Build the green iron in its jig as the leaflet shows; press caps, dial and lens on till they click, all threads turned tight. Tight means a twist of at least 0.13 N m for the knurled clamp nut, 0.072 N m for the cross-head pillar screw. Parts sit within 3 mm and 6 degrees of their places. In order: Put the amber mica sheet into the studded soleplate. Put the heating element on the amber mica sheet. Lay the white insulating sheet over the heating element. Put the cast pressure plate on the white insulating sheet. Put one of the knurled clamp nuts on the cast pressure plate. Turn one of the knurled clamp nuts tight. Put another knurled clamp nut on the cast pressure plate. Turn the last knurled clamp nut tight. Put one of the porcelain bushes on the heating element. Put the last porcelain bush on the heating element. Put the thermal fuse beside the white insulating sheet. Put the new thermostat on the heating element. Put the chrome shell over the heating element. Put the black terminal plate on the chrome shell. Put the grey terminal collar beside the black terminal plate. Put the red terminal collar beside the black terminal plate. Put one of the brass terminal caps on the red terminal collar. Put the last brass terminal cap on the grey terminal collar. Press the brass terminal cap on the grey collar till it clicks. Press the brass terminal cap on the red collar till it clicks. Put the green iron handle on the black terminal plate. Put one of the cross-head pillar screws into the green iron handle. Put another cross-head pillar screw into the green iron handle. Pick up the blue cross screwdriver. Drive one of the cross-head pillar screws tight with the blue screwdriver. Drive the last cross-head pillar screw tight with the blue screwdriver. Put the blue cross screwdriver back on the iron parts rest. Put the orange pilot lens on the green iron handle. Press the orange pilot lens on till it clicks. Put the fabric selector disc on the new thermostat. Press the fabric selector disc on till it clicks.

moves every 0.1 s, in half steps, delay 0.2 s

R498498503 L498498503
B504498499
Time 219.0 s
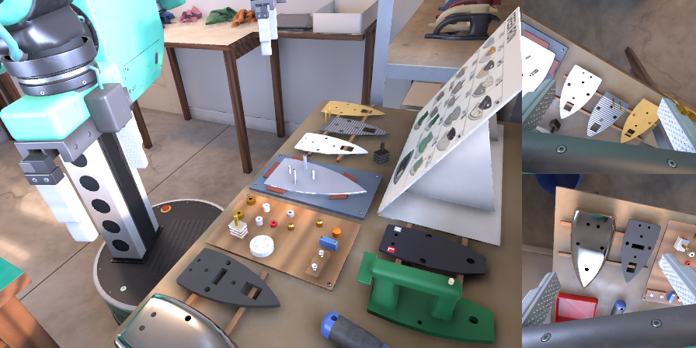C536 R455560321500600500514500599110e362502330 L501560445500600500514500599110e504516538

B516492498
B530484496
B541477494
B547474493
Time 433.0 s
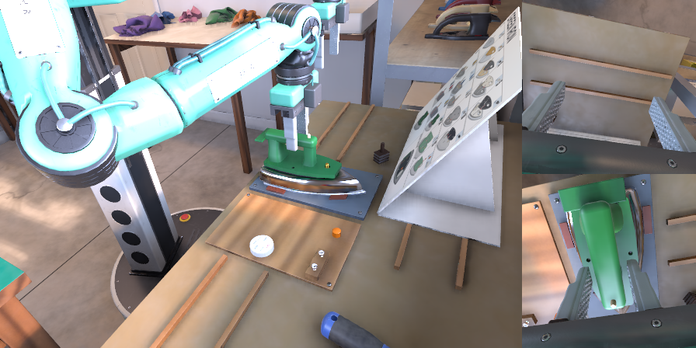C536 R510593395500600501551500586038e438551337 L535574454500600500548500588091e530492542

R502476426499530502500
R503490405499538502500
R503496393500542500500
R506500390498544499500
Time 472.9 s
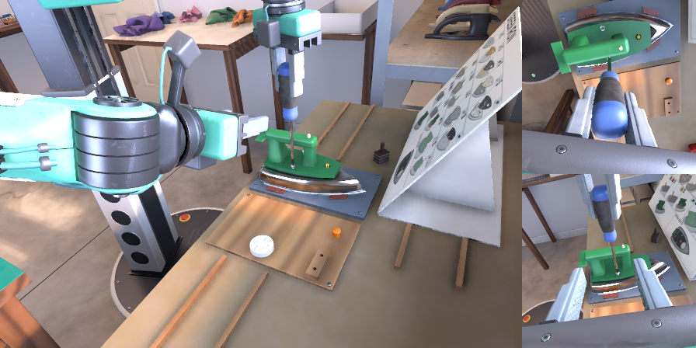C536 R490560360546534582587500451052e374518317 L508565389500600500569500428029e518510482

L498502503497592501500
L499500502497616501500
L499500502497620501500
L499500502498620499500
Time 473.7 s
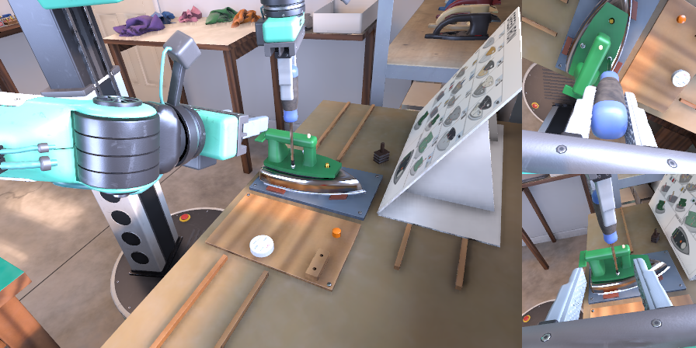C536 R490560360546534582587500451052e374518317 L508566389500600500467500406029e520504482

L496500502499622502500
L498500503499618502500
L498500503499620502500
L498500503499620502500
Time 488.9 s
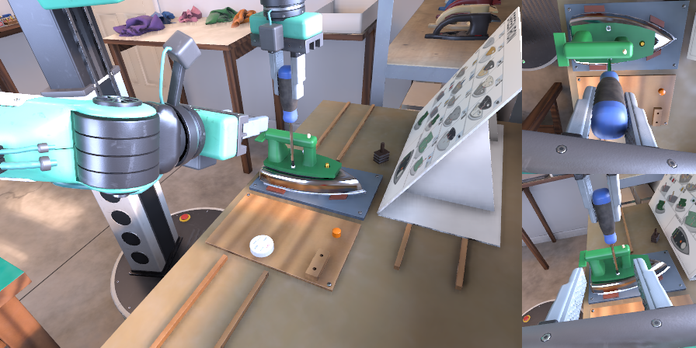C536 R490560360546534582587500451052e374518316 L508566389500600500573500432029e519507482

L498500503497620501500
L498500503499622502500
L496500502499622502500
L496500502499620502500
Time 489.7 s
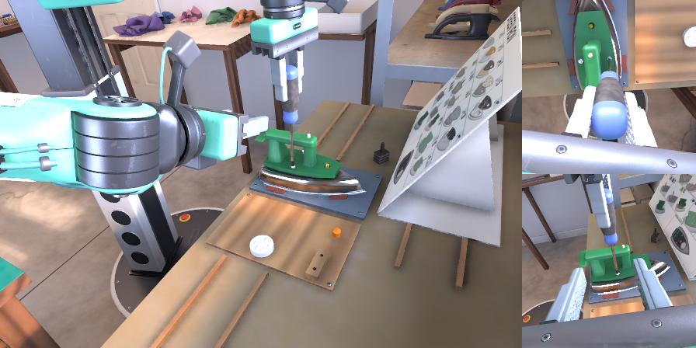C536 R490560360546534582587500451052e374518316 L508566389500600500423500436029e521499481

L498500503499620502500
L498500503500620500500
L498500503500620500500
L498500503500620500500
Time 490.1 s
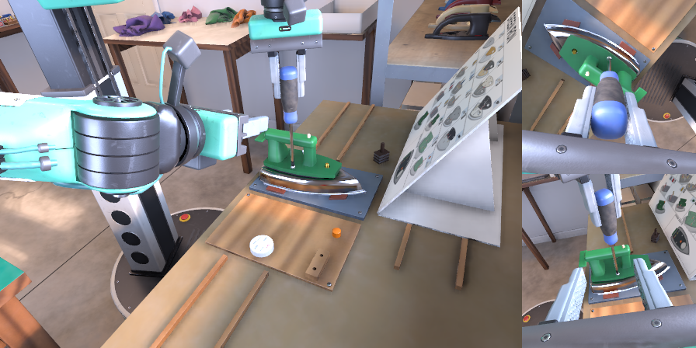C536 R490560360546534582587500451052e374518316 L508566389500600500402500518029e521496480

L498500503502618501500
L498500503502618501500
L498500503502620501500
L498500503500620500500
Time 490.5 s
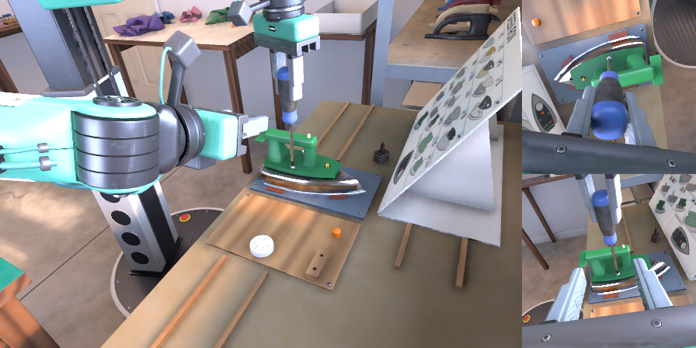C536 R490560360546534582587500451052e374518316 L508566389500600500450500587029e521493480

L498500503500622500500
L499500502500620500500
L499500502500610500500
L499500502500570500500
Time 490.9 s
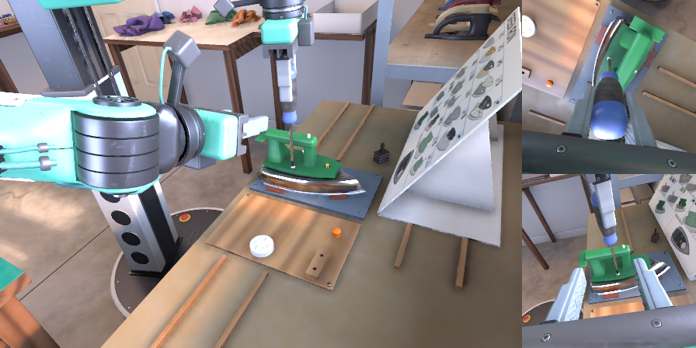C536 R490560360546534582587500451052e374518316 L508566389501600500535500594029e521492479

L498500503500528500500
hold
L498500503500500500500
hold
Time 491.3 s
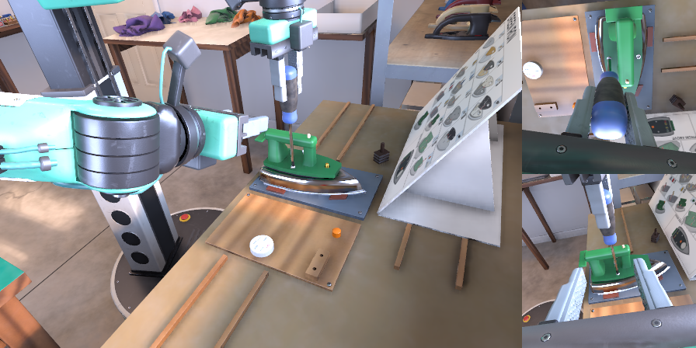C536 R490560360546534582587500451052e374518316 L508566389501600500571500571029e521490479

L499494502500492500500
L501490503500478500500
L501490503500440500500
L498494503500404500500e498512499
L498498503500386500500
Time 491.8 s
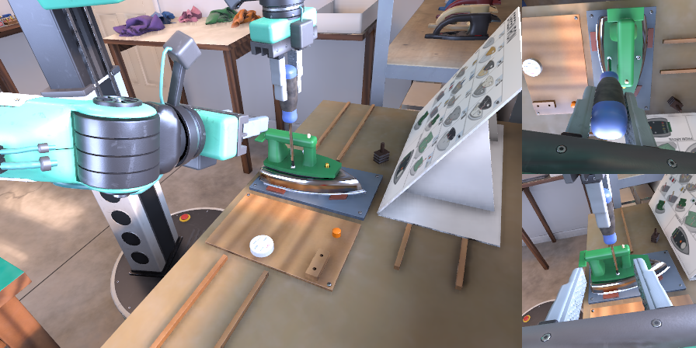C536 R490560360546534582587500451052e374518316 L508566389500600500566500575029e521490479

L498498503501382498500
L500496504501382498500
L498496503500380500500
L498498503500380500500
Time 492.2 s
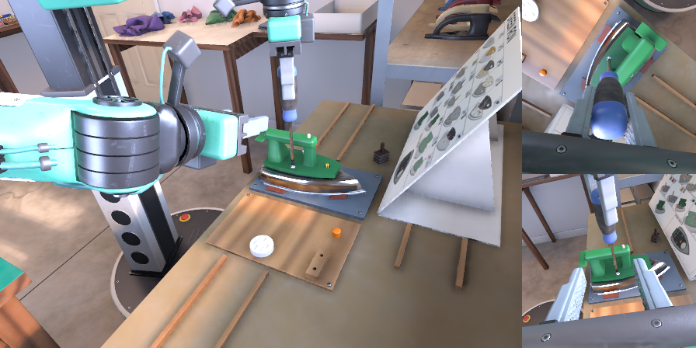C536 R490560360546534582587500451052e374518316 L508565389500600500496500600029e521492479

L498498503500382500500
L498498503501382498500
L498498503501380498500
L499498502500382500500e496522500
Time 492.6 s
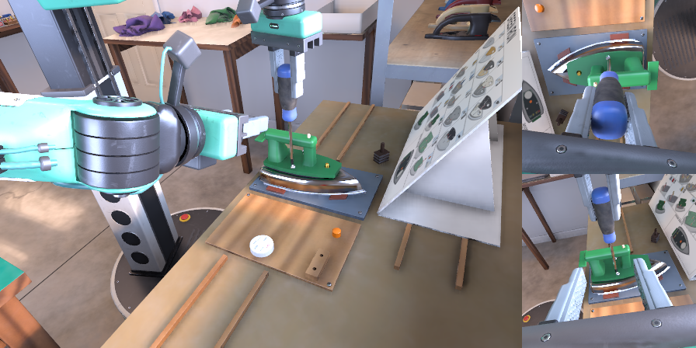C536 R490560360546534582587500451052e374518316 L508565389500600500422500562029e521494480

L499496502500382500500
L498498503500380500500
L496498502501382498500
L496498502501382498500
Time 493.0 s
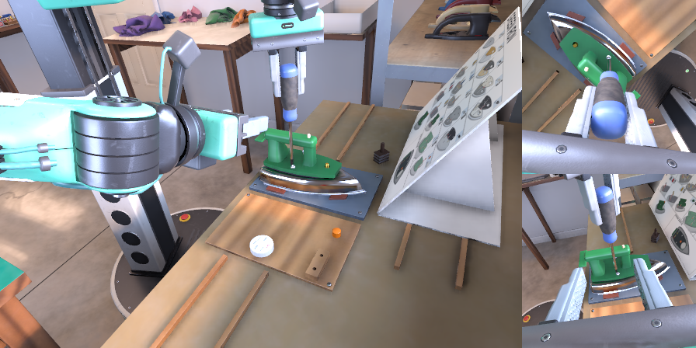C536 R490560360546534582587500451052e374518316 L508565389499600500402499480029e521497481

L497498501501382498500
L497498501500382500500
L499496502500382500500
L498496503500380500500
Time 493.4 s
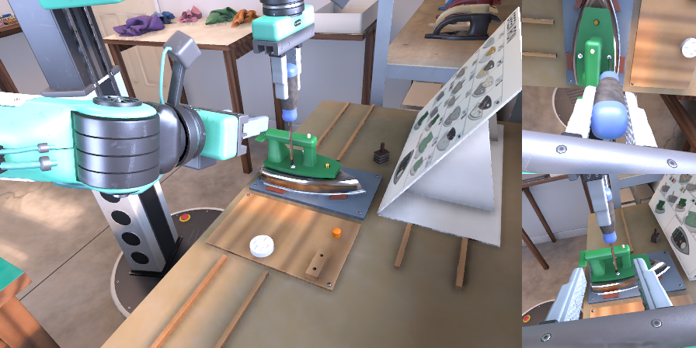C536 R490560360546534582587500451052e374518316 L508565389500600500451500413029e521500481

L498498503500382500500
L499498502500382500500
L499498502502388501500
L499504502502430501500
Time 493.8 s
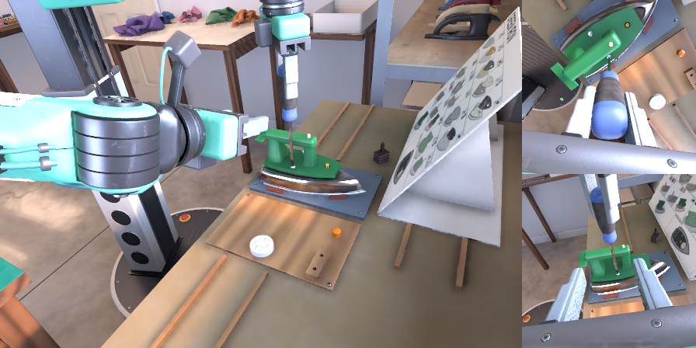C536 R490560360546534582587500451052e374518316 L508565389500600499533499406029e520503482

L499508502500480500500
L498504503500544500500
L496500502498590499500
L496500502498612499500
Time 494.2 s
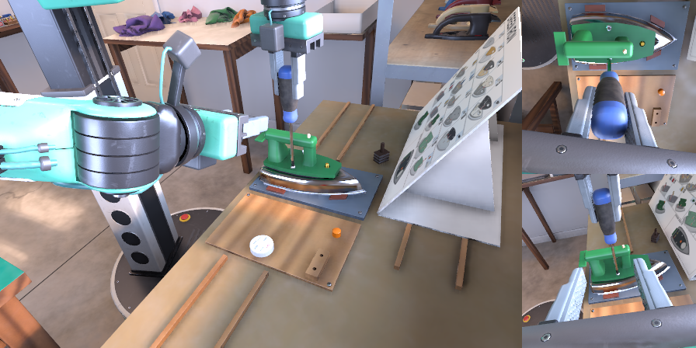C536 R490560360546534582587500451052e374518316 L508566389500600500576500434029e519506482

L496500502497618501500
L498500503499618502500
L498500503499618502500
L496500502499618502500
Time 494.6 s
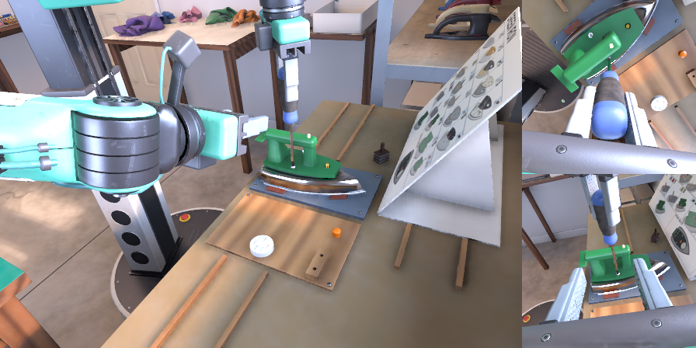C536 R490560360546534582587500451052e374518316 L508566389500600500512500401029e520502481

L496500502499618502500
L498500503499620502500
L498500503499618502500
L498500503499618502500
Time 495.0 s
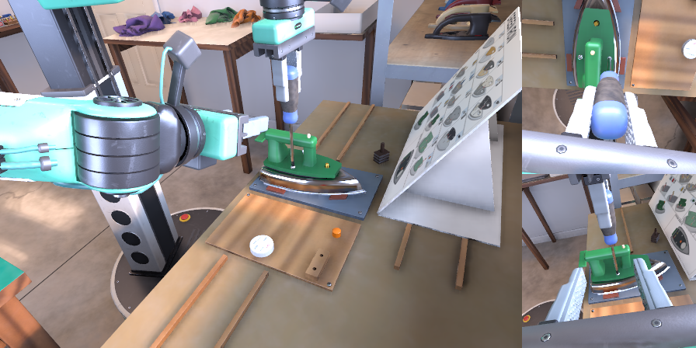C536 R490560360546534582587500451052e374518316 L508566389500600500433500426029e521498481

L498500503501618503500
L498500503501618503500
L498500503499618502500
L498500503499620502500
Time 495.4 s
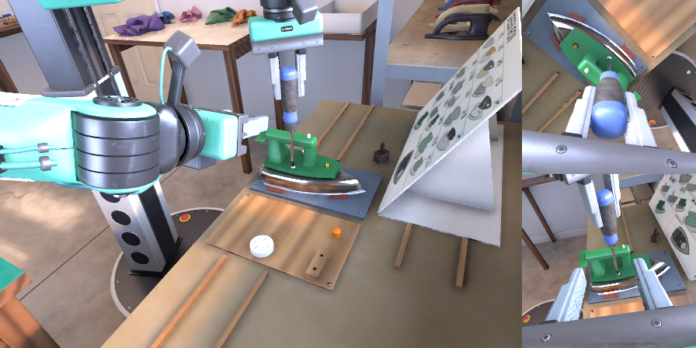C536 R490560360546534582587500451052e374518316 L508566389500600500400500502029e521495480

L498500503502620501500
L498500503502620501500
L498500503500618500500
L498500503500618500500
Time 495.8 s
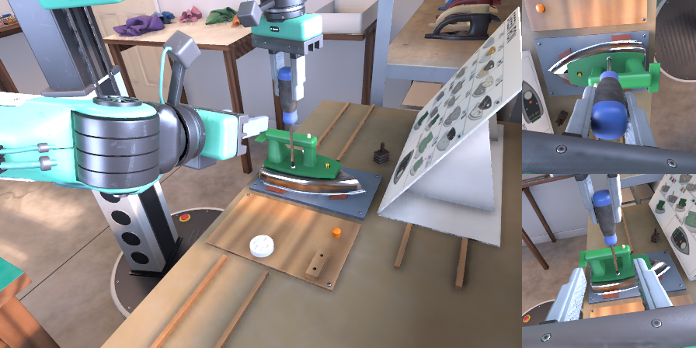C536 R490560360546534582587500451052e374518316 L508566389500600500436500576029e521493480

L498500503500612500500
L498500503502572501500
L500500504502530501500
hold
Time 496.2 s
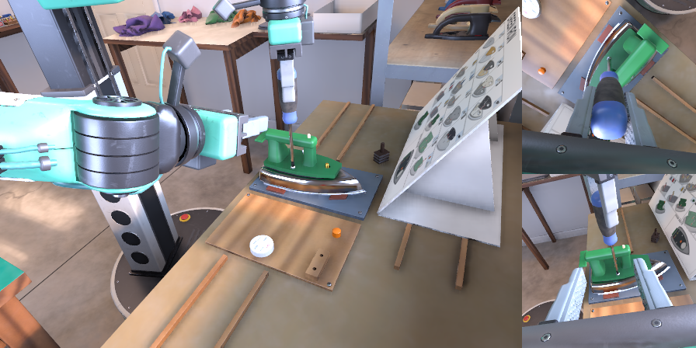C536 R490560360546534582587500451052e374518316 L508566389500600500512500599029e521491479

hold
L498490503500484500500
L498478503501460498500
L500464504503428499500
